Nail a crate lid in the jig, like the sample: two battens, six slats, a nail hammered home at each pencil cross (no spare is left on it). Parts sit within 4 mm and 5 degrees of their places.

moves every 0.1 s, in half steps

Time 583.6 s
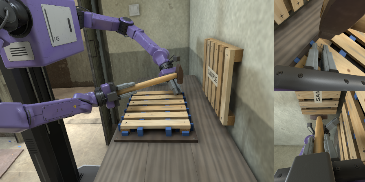C521 R496562422593491535514598488025e408539333 L546585444526572436407500462012e486504536

R484416552512520475500 L478454546
R487436540509516480500 L469436573
R491460523 L464436585
L469456566
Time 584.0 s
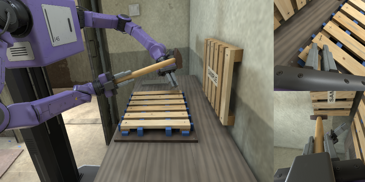C521 R494552429595480525523597491025e407545341 L542577453526573436407500462013e482498546

hold
hold
hold
hold
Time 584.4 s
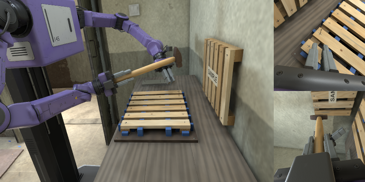C521 R494551429595480525523597491025e407545341 L540574457526573436407500462013e479496550

L499498502
hold
hold
R497496501 L499498502
hold
